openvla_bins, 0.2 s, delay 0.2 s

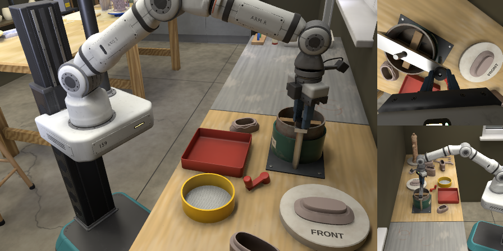R 306 -13 822, 6 86 51, 26 48 -84, 30. Base. Camera 594, -6 -86 -51

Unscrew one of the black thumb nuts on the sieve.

128 128 128 122 50 82 46 128 128 128
